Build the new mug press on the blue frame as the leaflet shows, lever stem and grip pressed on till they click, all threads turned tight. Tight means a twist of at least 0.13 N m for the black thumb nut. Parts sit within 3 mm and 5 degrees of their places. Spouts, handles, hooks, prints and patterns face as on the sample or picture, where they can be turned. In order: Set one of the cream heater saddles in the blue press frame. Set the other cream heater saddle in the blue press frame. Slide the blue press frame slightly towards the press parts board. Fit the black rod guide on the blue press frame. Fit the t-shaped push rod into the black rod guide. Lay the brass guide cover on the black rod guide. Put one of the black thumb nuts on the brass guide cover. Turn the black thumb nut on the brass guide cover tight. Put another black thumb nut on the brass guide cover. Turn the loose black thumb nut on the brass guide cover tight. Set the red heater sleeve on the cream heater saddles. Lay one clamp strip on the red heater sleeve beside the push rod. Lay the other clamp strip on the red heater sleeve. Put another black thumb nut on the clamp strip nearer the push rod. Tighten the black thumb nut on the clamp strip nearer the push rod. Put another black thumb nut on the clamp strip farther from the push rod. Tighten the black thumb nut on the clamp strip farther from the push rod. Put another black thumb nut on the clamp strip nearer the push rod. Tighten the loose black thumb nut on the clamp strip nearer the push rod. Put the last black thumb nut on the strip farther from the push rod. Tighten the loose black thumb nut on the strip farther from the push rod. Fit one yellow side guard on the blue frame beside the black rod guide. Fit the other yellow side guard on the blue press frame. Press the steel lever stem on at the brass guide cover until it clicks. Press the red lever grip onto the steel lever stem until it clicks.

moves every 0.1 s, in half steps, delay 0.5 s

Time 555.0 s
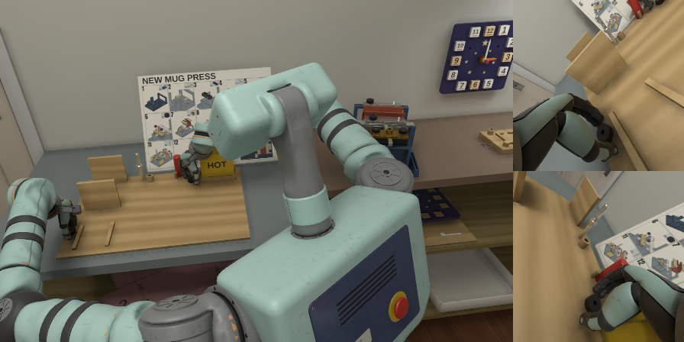C532 R446663501500600500433500575036t513515605i518563605m503564605e533595478 L376663446500600500520500402039t513486604i518435605m503435606e402632354

L501496498
L501496498
hold
hold
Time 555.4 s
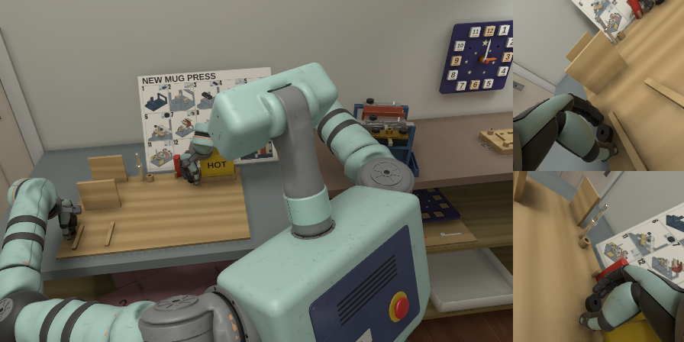C532 R446663500499600500433499575036t513515605i518563605m503564605e533595478 L376663446500600500520500402039t513486604i518435605m503435606e402632354

Rt500506500i500495500m500495500 Lt500494500i500505500m500506500
hold
Ri500495500m500495500
Rt500505500i500495500m500495500 Lt500496500i500505500m500506500
Rt500505500i500495500m500495500 Lt500496500i500504500m500506500
Ri500495500m500495500 Li500505500m500506500
Ri500494500m500495500 Lt500496500i500505500m500506500
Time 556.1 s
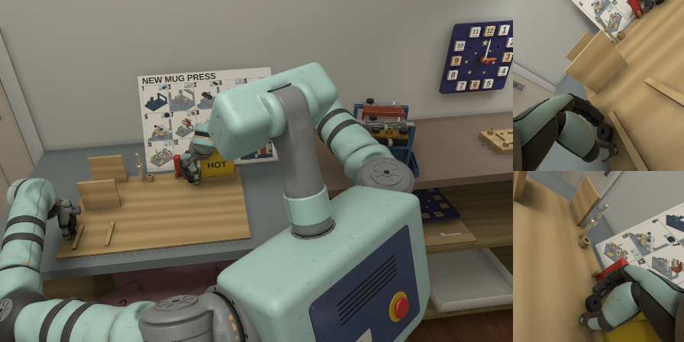C532 R446663500499600500433499575035t513516605i518563605m503563605e533595478 L376663446500600500520500402038t513486604i518436605m503435606e402632354

Rt500503499i500498499m500499499 Lt500496500i500505500m500506500
Rt500508498i500496499m500499499 Lt499500500i500501500m500502500
Rt501514496i499494498m500498499 Lt500495499i500502499m500501499
Ri499493498m500497499 Lt501490497i500505498m500502498
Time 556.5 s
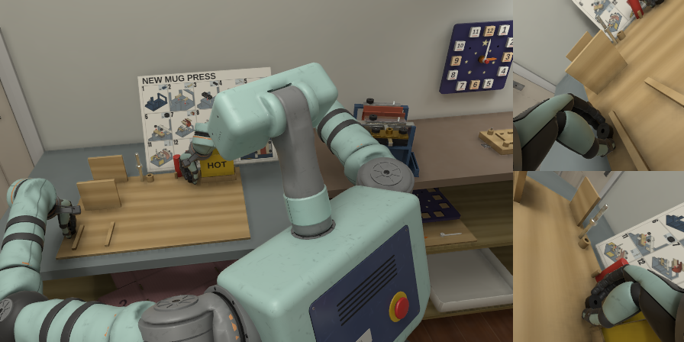C532 R446663500499600500433499575021t513522605i518556606m503556605e533595478 L376663446500600500520500402025t513480604i518442605m503443606e402632354

Rt501513496i499491497m500495498 Lt501486496i500507498m500503498
Rm500494498 Lm500504498
R503496499 Li499508498m500505498
hold
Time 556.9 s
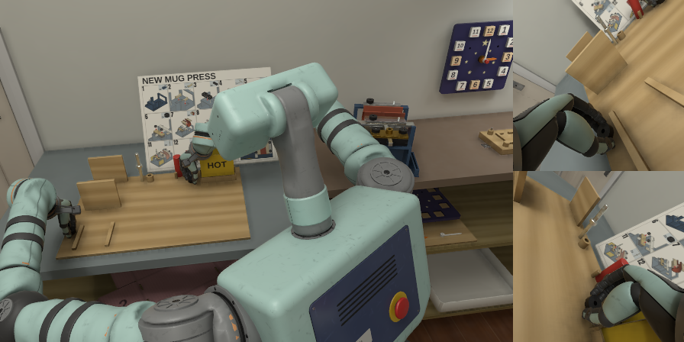C532 R446663500499600500433499575019t513523605i518554605m503555605e533595478 L376663446500600500520500402020t513479605i518445606m503448606e402632354

hold
R503474499 L503472497
R503450497 L508446497500498500500
R509428489500498500500 L525424494500490500500
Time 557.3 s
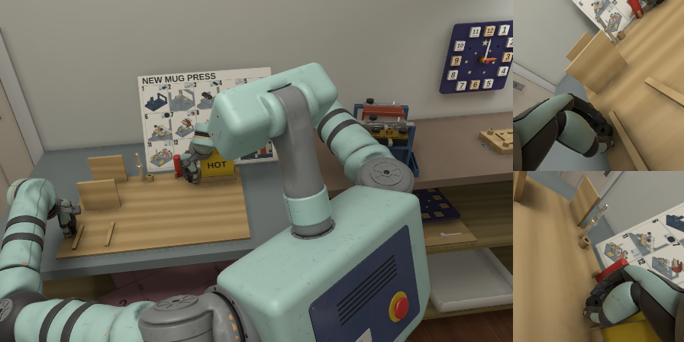C532 R446663500500600500433499575017t513525604i518554605m503555605e533595478 L376663446500600500520500402018t513476604i518445605m503448605e402632354

R517414482500494500500 L544414490500480500500
R529410471500488500500 L562418485500470500500
R538416460500484500500 L576430482500464500500
R546424453500484500500 L585442482501464498500
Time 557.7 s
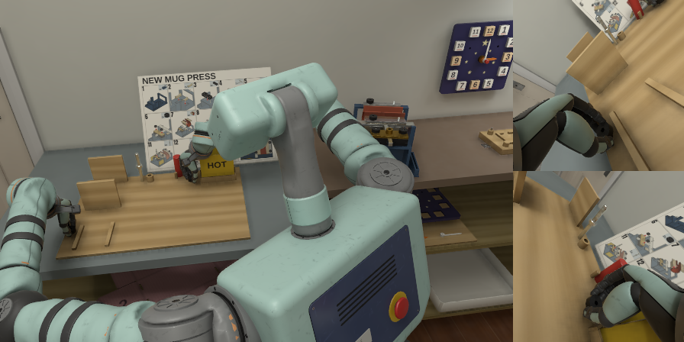C532 R446661501499600500433499575017t513524604i517553605m503554605e534594478 L376661446500600500520500402017t513476604i518445605m503448605e402631354

R547430451498486499500 L591448480499464497500
R542436456498488499500 L592450481498468499500
R535442463 L591450480498472499500
R521464479 L581452482499480497500
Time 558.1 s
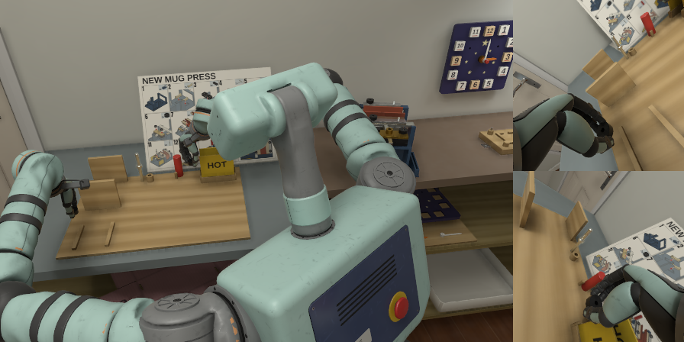C532 R449644497499600501430499571017t513524604i517553605m503554605e540584477 L385645444499600500534500406017t513476604i518445605m503448605e400623351

R506488492499498497500 L567454484500488500500
L539472492
R501498498500500500500 L512490497
hold
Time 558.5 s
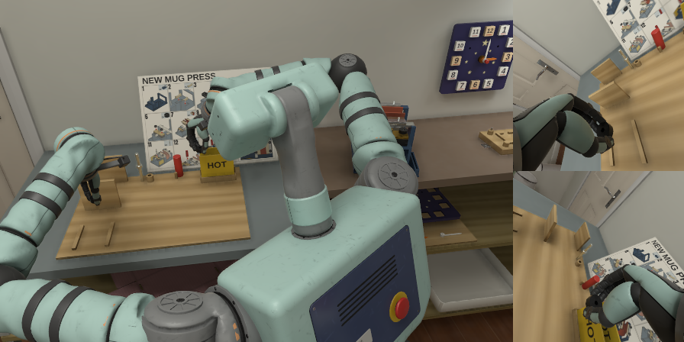C532 R459629487499600500422499563016t513525604i517553605m503555605e552576475 L404633439499600500558501419017t513476604i518445605m503448605e399612351

R501496498
hold
B500496498
B500488495
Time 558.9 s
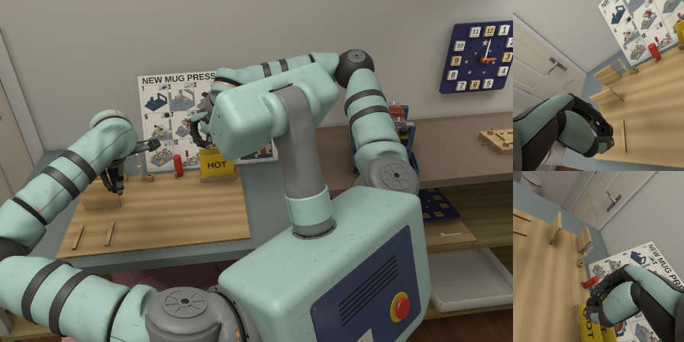C532 R461625484500600500421500562016t513525604i517553605m503555605e554575475 L417625436499600500567501425017t513476604i518445605m503448605e401602354

B501479492
B501470488
Lt499489497i500509498m501504499 B501462485
B501456482
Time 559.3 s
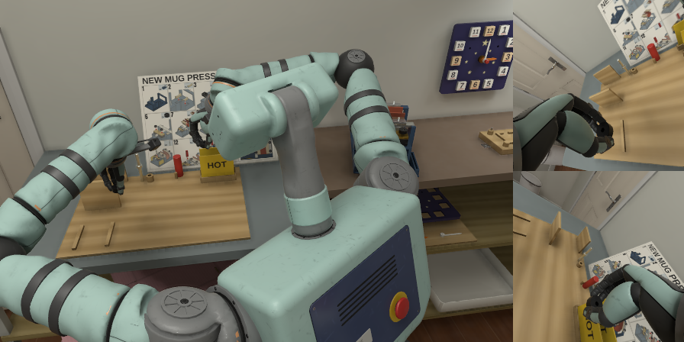C532 R461625484499600500422500562016t513525604i517553605m503555605e554575475 L418625436500600500566500425017t513476604i517445605m503448605e401602354

L505494498500500500500 B501450479
Rt500512497i500494498 L502496496 B501444477
B501439475
B501435473
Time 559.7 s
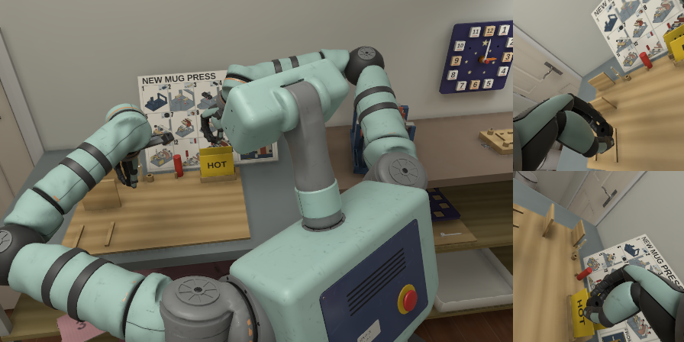C532 R470625491500600500423500564016t513525604i517553605m503555605e564575480 L426625445500600500564500424017t513476604i517445605m503448605e408602364

B502433472
B502432472
Lt502489497i499508497m500505498 B501432472
B501433472
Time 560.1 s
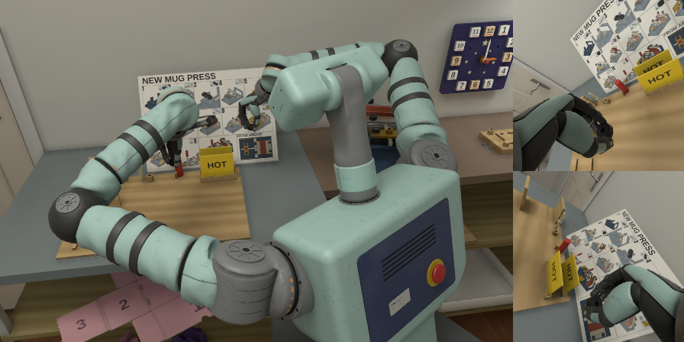C532 R496625510500600500427500569016t513525604i518553605m503555605e589575493 L448625466500600500560500420017t512476604i518446606m504447606e425602386

B501435473
B501437474
B501441476
B501447478
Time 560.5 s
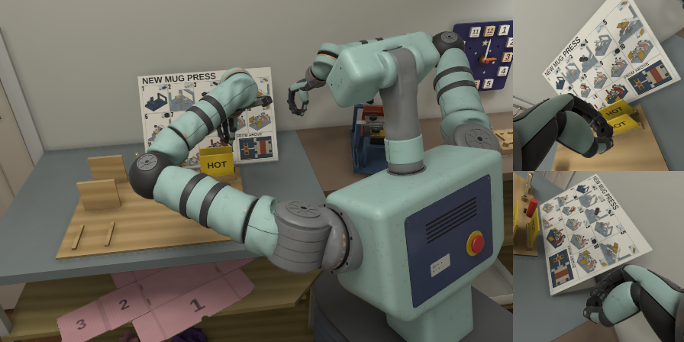C532 R532625533499600500433500575016t513525604i518552605m503555605e623575508 L481625494500600500552500415017t512476604i518446606m504447606e451602415

B501453481
B501460484
B501467486
B501475489
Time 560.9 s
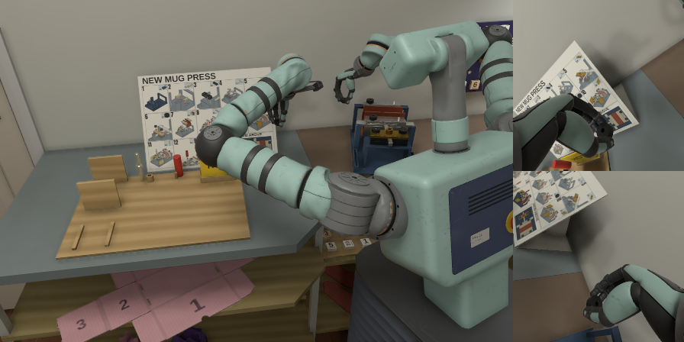C532 R570625553499600500440500580016t513525604i518552605m503555605e658575519 L516625517500600500545500411017t513477604i518446605m503448605e479602442

B500484493
B500493497
hold
hold
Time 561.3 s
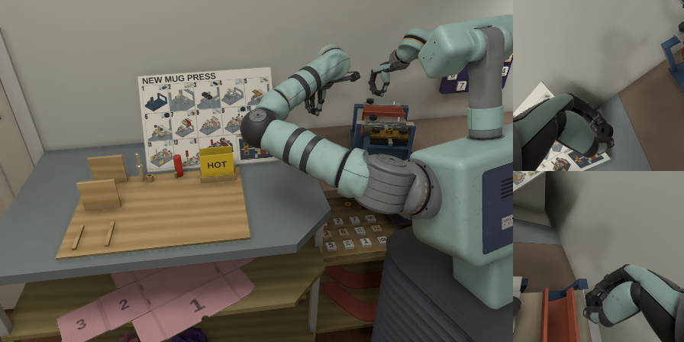C532 R599625565499600500445500583016t513525604i518552605m503555605e684574526 L543625533500600500540500408017t513477604i518446605m503448605e501602459

hold
hold
hold
hold
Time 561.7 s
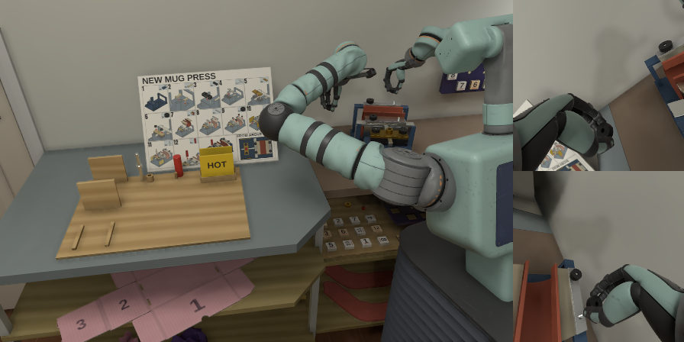C532 R610625569499600500447500585016t513525604i518552605m503555605e694574528 L553625538499600500537500407017t513477604i518446605m503448605e509602466

hold
R512480503 L532498497500494500500
R523462506 L569498499500490500500
R532456508 L590496500500488500500
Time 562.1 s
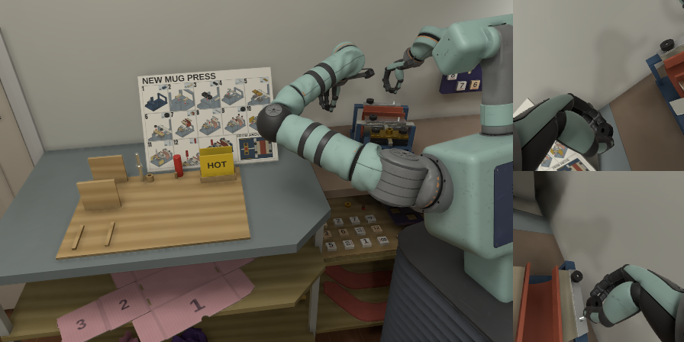C532 R609625568500600500447500585016t513525604i518552605m503555605e694575528 L552625538500600500537500407017t513477604i518446605m503448605e509602466

R529460509t499512497m501494498 L597496500500486500500
R515476505 L599496499500486500500
R504490500 L597496499501486498500
L597496499501486498500e578472545
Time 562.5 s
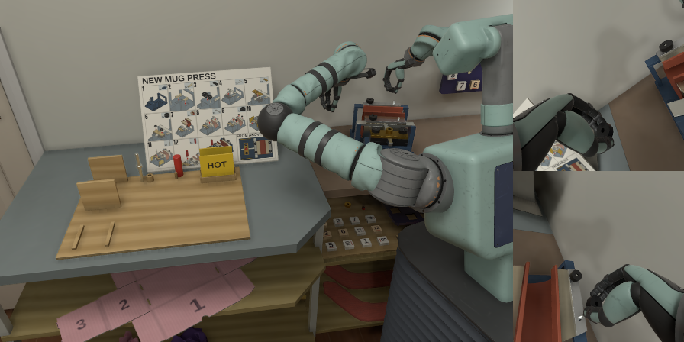C532 R610624569500600500447500585016t513525604i518552605m503555605e695574528 L555625537500600500539500408017t513477604i518446605m503448605e510601467

L597496499500486500500e586474542
R499496497 L597502499500484500500e592474536
L592508501501482498500
Rt501512496i499495499 L567520498503484499500
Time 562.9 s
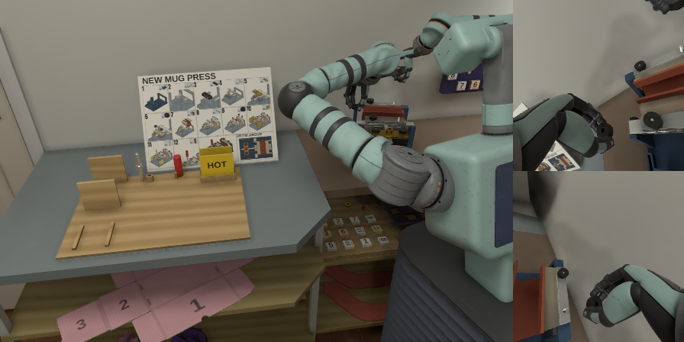C532 R615616571499600500447500585017t512524605i518552605m503555605e699573526 L575625538499600500548500413017t513477604i518446605m503448605e524592478

L537532497503486499500
L514522498501492498500
hold
hold
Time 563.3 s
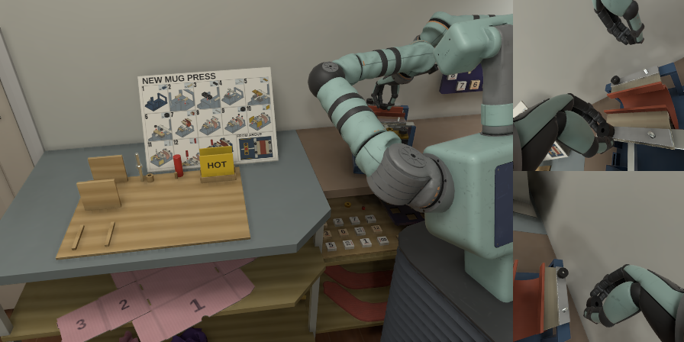C532 R615616571500600500447500585017t512524605i518552605m503555605e699573526 L597626538500600499558500419017t513477604i518446605m503448605e543584487

hold
hold
hold
L497498497
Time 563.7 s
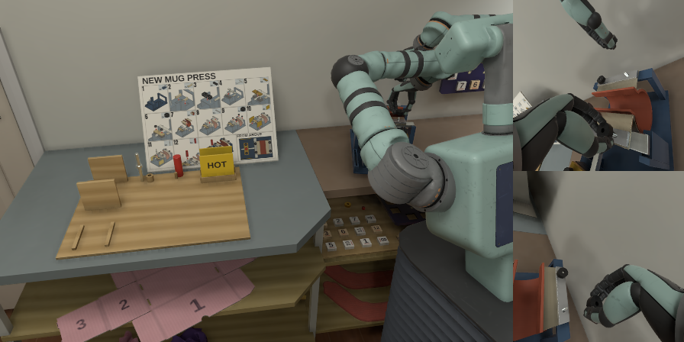C532 R615616571499600500447500585017t512525604i517553605m503555605e698573526 L608631538500600500567500425017t513477604i518446605m503448605e555583489

hold
Rt502512497i500494498m500493497
hold
hold
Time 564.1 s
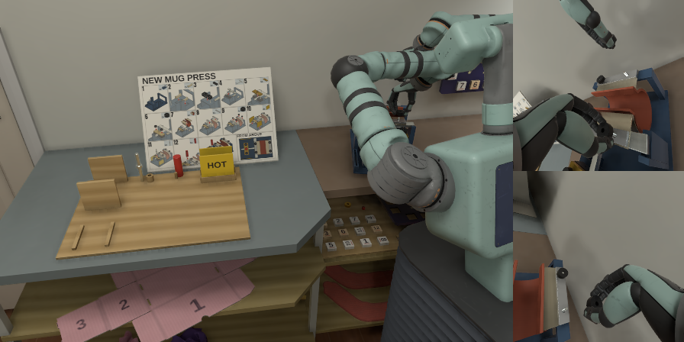C532 R615616571499600500447500585017t512525604i517553605m503555605e699572525 L608631538500600500566500425017t513477604i518446605m503448605e555583489

L498500499500498500500
L498502499
L498502499500504500500
L499502497500514500500
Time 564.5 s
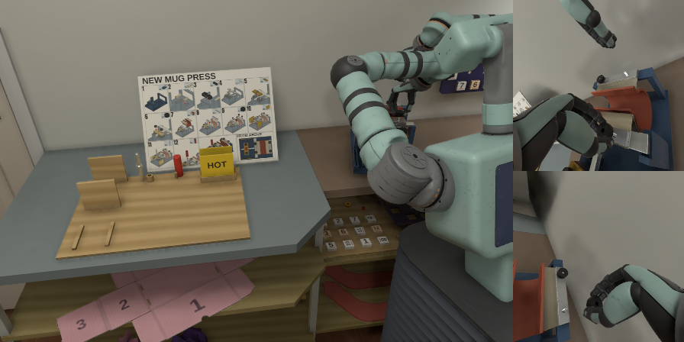C532 R615616571499600500447500585017t513525604i517553605m503555605e699572526 L607631538500600500566500425017t513477604i518446605m503448605e555583489

L499502497500526500500
L499502497500532500500e468546507
L499502497500534500500
L499502497500536500500
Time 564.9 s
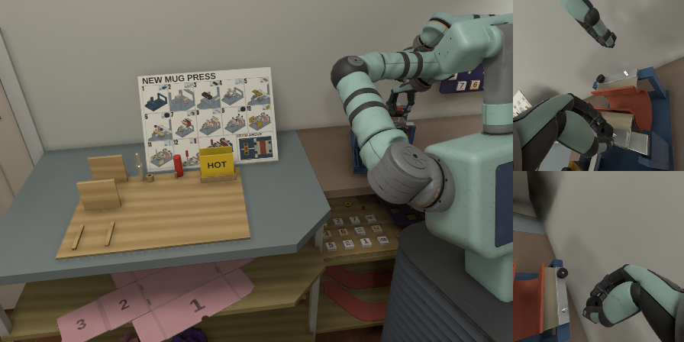C532 R615616571499600500447500585016t513524604i518552605m503554605e699572526 L607632538500600500567500426017t513477604i518446605m503448605e555583490

L499502497500536500500
L499504497500534500500
L497500497501520498500
L499498497501506498500
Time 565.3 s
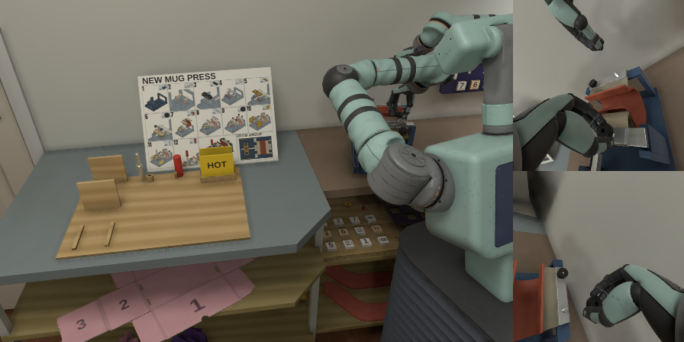C532 R615616571499600500447500585016t513524604i518552605m503554605e699573526 L607633538500600500550500414017t513477604i518446605m503448605e550589491

hold
hold
hold
hold
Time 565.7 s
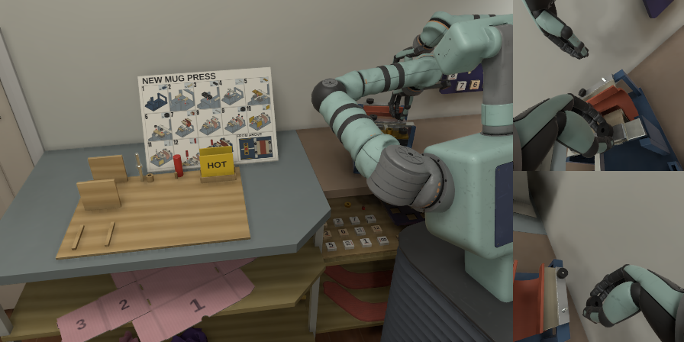C532 R615616571499600500447500585016t513524604i518552605m503554605e699573526 L607635538500600500527500404017t513477604i518446605m503448605e544598491

L500500496
L500504496500508500500
L499502497500546500500
Rt499512497 L499498497500584500500e456598491
L497498497500600500500
L497498497500606500500
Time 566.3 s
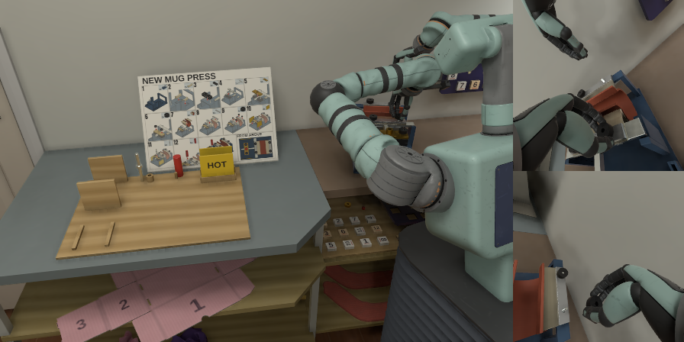C532 R615616571499600500447500585016t513524604i518552605m503554605e699573526 L607635538500600500526500403017t513477604i518446605m503448605e543599491

L497498497500606500500
L497498497500606500500e512560497
L499498497501606498500
L499498497499598497500
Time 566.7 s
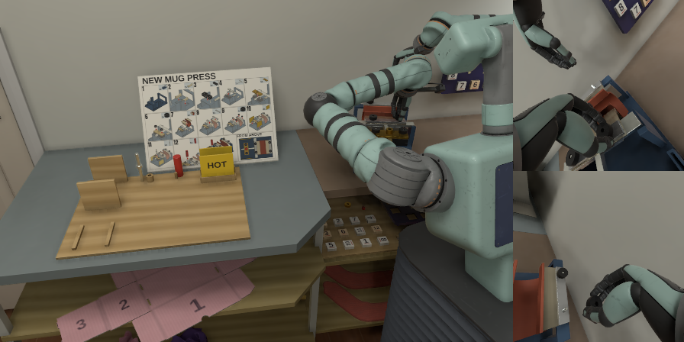C532 R615616571499600500447500585016t513524604i518552605m503554605e699573526 L607635538500600499493499400017t513477604i518445605m503448605e538610490

L497498497499560497500
L497498497501522498500
hold
L497498497
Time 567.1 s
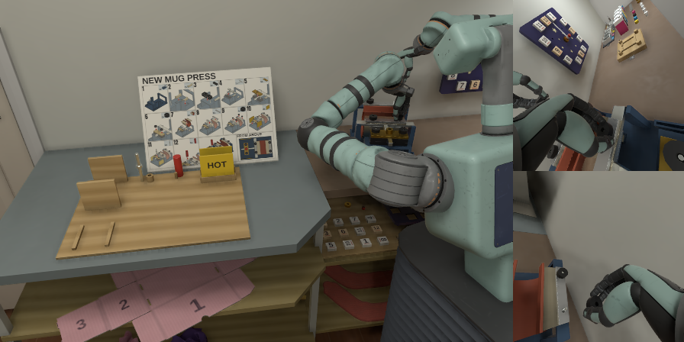C532 R615616571499600500447500585017t512524605i518552605m503554605e699573525 L607635538499600500423499436017t514476604i518445605m503448605e536625488

Lt499492498i500507498m500504499
Rt501513496 Lt500497500i500503500m500501500
Lt500501500i500499500m500499500
Lt500501500i500499500m500499500
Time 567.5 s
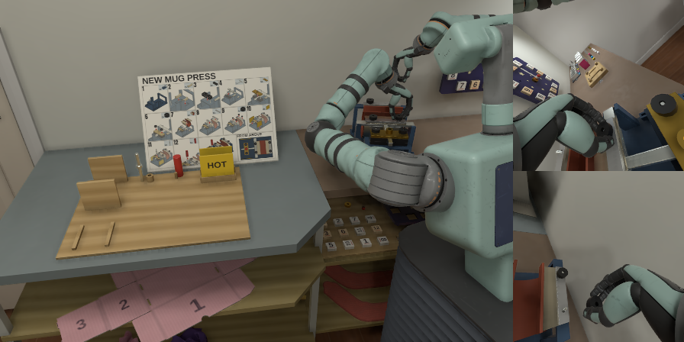C532 R615616571499600500447500585017t512524605i518552605m503554605e699573525 L607635539501600500402501479017t513476604i518445605m503448605e540626490

Lt500502500i500498500m500498500
Lt500503500i500498500m500498500
Lt500506500i500494500m500493500
Lt500507500i500491499m500489499
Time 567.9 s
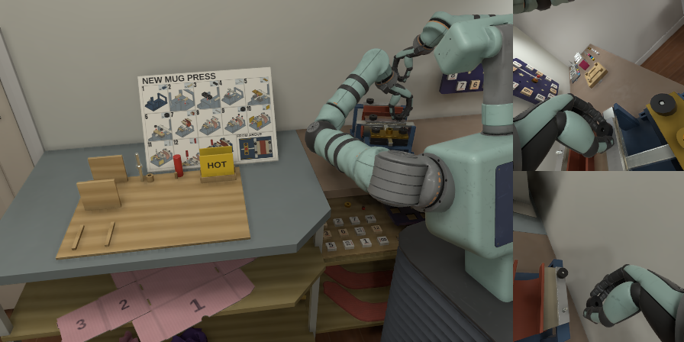C532 R615616571499600500447500585016t512524605i518552605m503554605e699573525 L607635539501600500402501479018t513476604i518444605m503447606e540626490

Lt500506500i500494500m500491499
Li500498500
Lm500499500
hold
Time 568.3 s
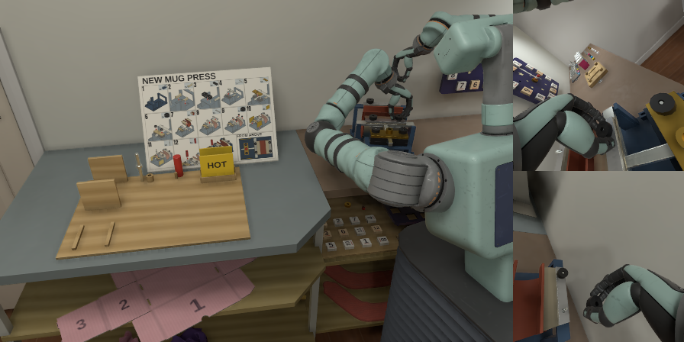C532 R615616571499600500447500585016t513525604i518552605m503554605e699573526 L607635539501600500402501479023t513479604i518441606m503445606e540626490

L499496497500496500500
L503494495499472502500
L507492494501454498500
L509492500507466485500
L512496508514486475500e501552489
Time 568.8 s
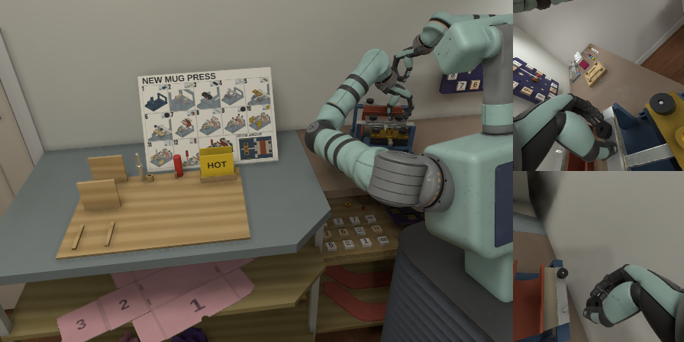C532 R615616571499600500447500585016t513525604i518552605m503554605e699573525 L607635538501600500402500479038t513485604i518435605m503435605e540626490

L508498521510490483500
L508496530503486493500t499499500
L523492537501484498500
L538488533502484501500t500495500
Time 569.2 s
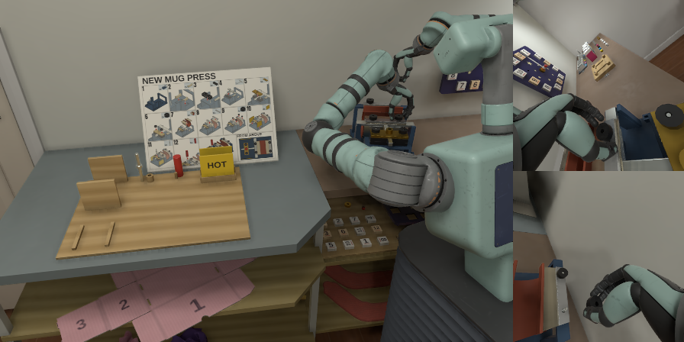C532 R615616571499600500447500585016t513525604i518552605m503554605e699573525 L608635538501600500408500461038t513485604i518436605m503435605e538626489

L545490499502482501500t502495500
L537492462502480501500t501498500
L499500455502482501500t501500500
L461508465500482500500
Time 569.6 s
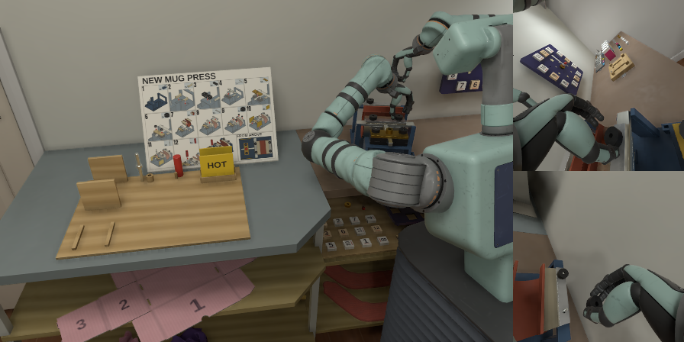C532 R615616571500600500447500585016t513525604i518552605m503554605e699573526 L610634543512599506414514451042t512490604i518436605m503435605e539632488

L452506485498482499500
L459500503500484500500e479510488
L470500522500482500500t495502500
L484500535500482500500
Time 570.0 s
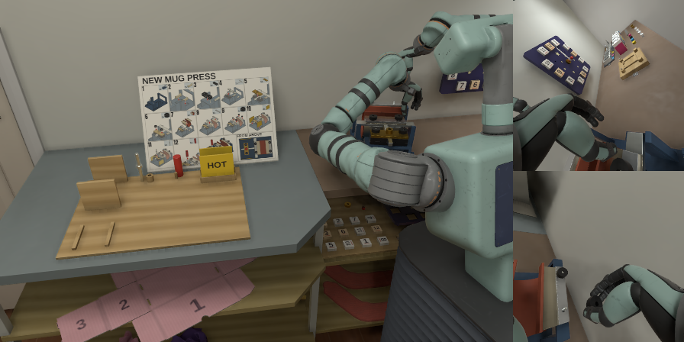C532 R615616571499600500447500585016t513525604i518552605m503554605e699573525 L619633543511599508422514439038t512485604i518436605m503435605e543629490

L504494544500484500500t495496500
L524488544500482500500t498494500
L542488515502482501500
L547492480502482501500t501498500
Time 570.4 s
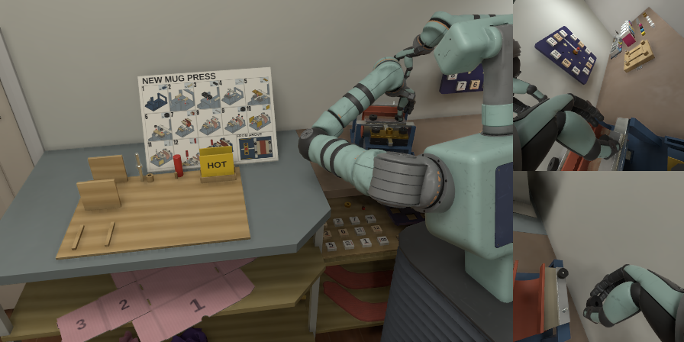C532 R615616570499600500447499585016t513525604i518552605m503554605e699573526 L611634540510599510431514429039t518487605i518436605m503435605e535630487

L515500458500482500500t502500500
L475506453500482500500
L460506468500482500500
L459502490500482500500
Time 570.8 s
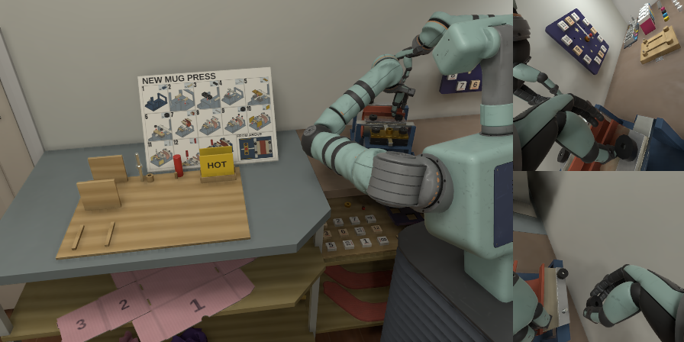C532 R615616571500600500447500585016t513525604i518552605m503554605e699573526 L611634549509599511441514420040t511487605i518436605m503435605e539628489

L465498510499482502500t496503500
L473498529499482502500t494500500
L486494544500482500500
L504488548500482500500t498494500e534494518
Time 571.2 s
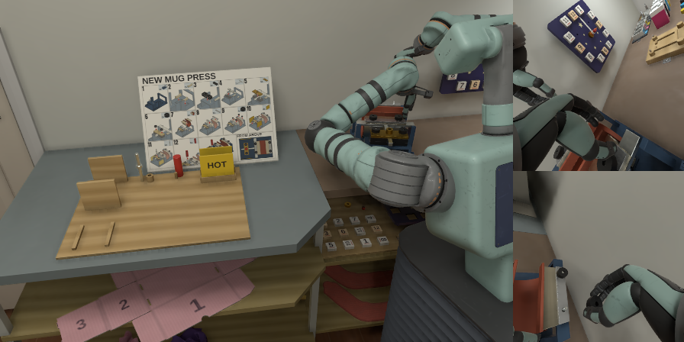C532 R615616571499600500447499585016t513525604i518552605m503554605e699573526 L614634542507599512453514413036t514484604i518436605m503435605e539626489

L534488527500482500500t500494500
L551492495502482501500t501498500
L527500466502482501500t502499500
L493508448500482500500
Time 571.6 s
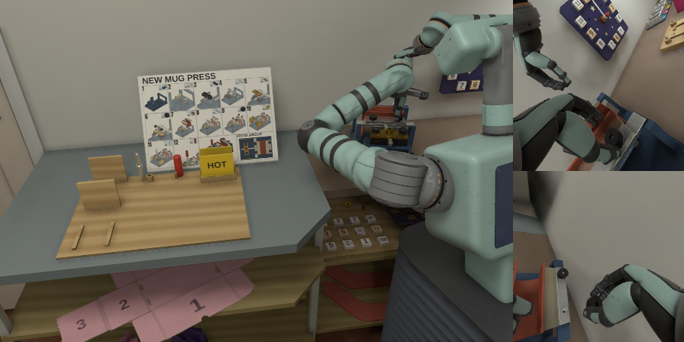C532 R615616571499600500447500585016t513525604i518552605m503554605e698573526 L607634543505599513466514407044t512491605i518436605m503435605e535625488

L471506458500482500500
L464500477500482500500t498503500
L463498498500482500500
L464498516499484502500t494500499
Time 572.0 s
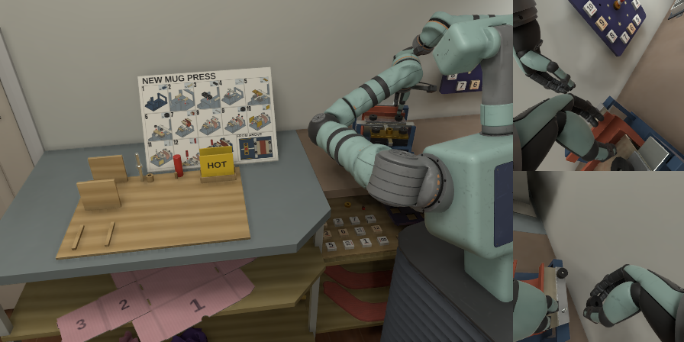C532 R615616571499600500447500585016t513525604i518552605m503554605e699573526 L613633549503599513479514403038t511486605i518436605m503435605e543621492

L473494536499484502500t495496499
L487488547500482500500t498494499
L521488536500482500500t500494500
L548492511502482501500t501498500
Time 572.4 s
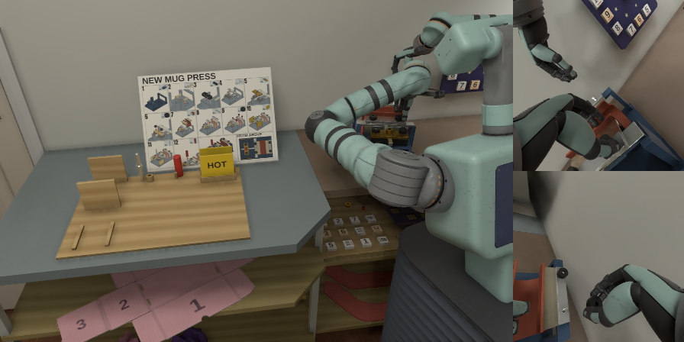C532 R615616571499600500447499585016t513525604i518552605m503554605e699573526 L609634541501599514493514401039t517487605i518436605m503435605e539619491

L538500476502482501500t502500501
L510506450500482500500
L487504452501482498500
L474500466500482500500e485490493
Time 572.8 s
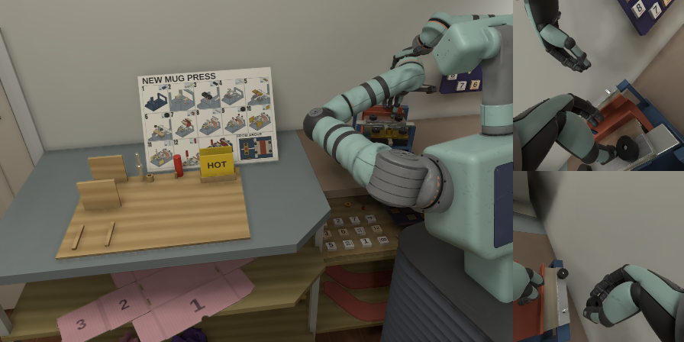C532 R615616571500600500447500585016t513525604i518552605m503554605e698573526 L603634548499599513506513401040t511488604i518436605m503435605e540617491

L465498484500482500500t495502500
L461498504500482500500t493500499
L460494524500482500500t494496499
L468490540499482502500t496493499
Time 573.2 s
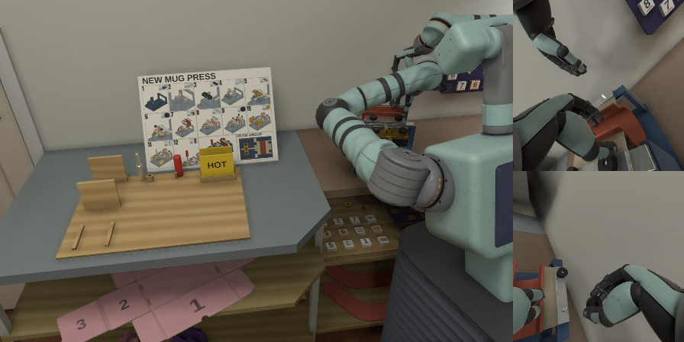C532 R616616571499600500447499585016t513525604i518552605m503554605e699573526 L610634545497599513520514403036t514484604i518436605m503435605e547612494

L501490545499482502500t497486500
L539494531500482500500t501490500
L552498493502482501500t502497500
L545502459501484498500t502501500
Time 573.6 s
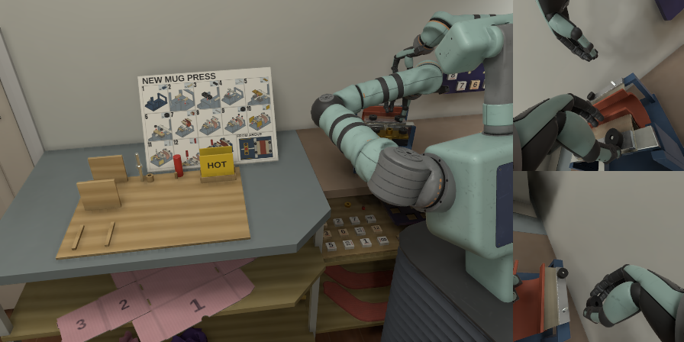C532 R615616570499600500447499585016t513525604i518552605m503554605e698573526 L604634541496599513533514407045t514492605i518436605m503435605e543608492

L515502443489490491500t502502500e501458494
L488500446476496485500
L485498466482500487500
L492498488
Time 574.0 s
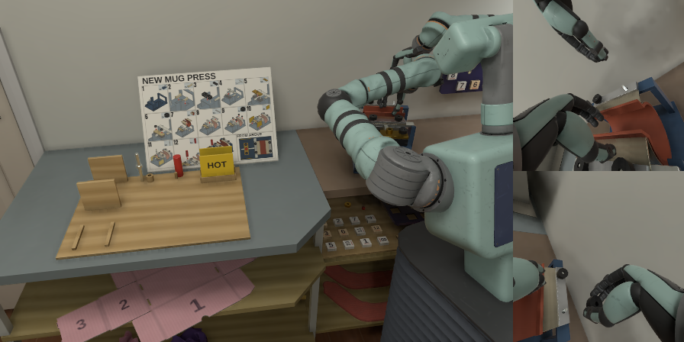C532 R615617571500600500447500585016t513525604i518552605m503554605e698573526 L604634550493599511546513412037t510485604i518436605m503435605e551605494

hold
hold
hold
hold
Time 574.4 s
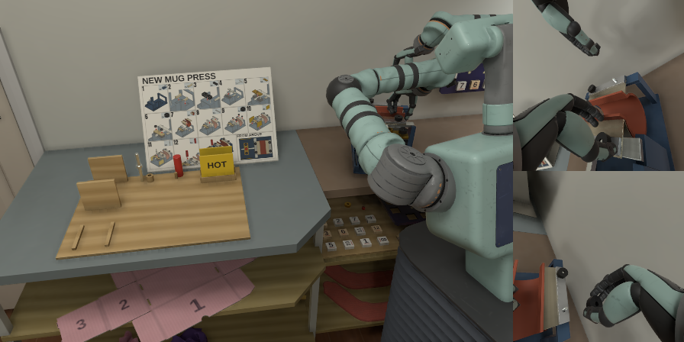C532 R615616571499600500447499585016t513525604i518552605m503554605e698573526 L609635540498600503554504416038t512485604i518436605m503435605e552596493

L497500497t500495500i500505500m500505500
L498504499
L499502497i500505500m500505500
Lt500496500i500505500m500505500
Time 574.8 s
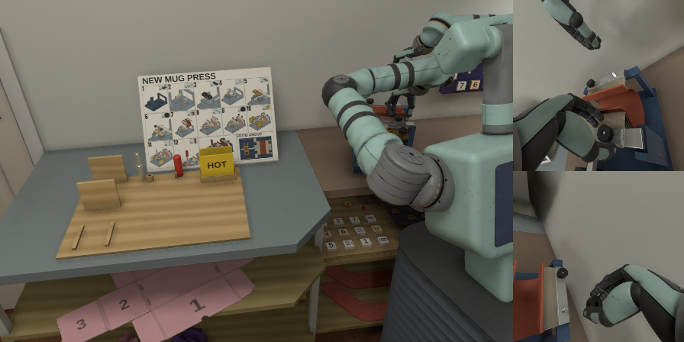C532 R615616571499600500447500585016t513525604i518552605m503554605e699573525 L608635539500600500553500415038t512486604i518436605m503435605e551596493

Lt500497500i500505500m500505500
L499496497t500497500i500505500m500505500
Lt500496500i500505500m500505500
Li500501500m500505500
